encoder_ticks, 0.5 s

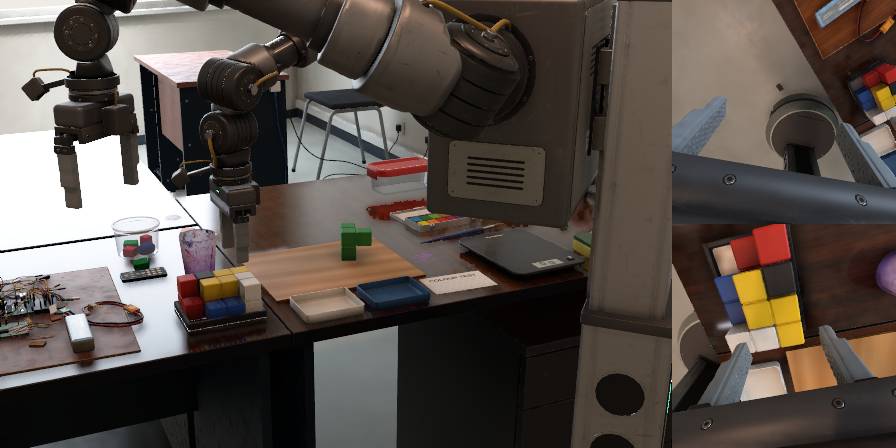R joints 92 0 -110 77 -71 6 119, 542 -29 113, 1 -1 -100, 75 -66 1, 69. L joints 121 29 -123 94 -71 26 152, 560 273 302, 0 0 -100, 0 -100 0, 110. Torso joints 736. Base. Camera -187 1159 621, 39 -86 -32, -91 -41 -1
3093,2050,792,2927,1244,2114,3404,69,3425,2378,650,3119,1235,2339,3772,110,736,0,0,2048

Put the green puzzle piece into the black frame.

3153,2262,736,3213,1295,2067,3181,80,3424,2378,650,3120,1236,2337,3773,110,738,0,0,2048
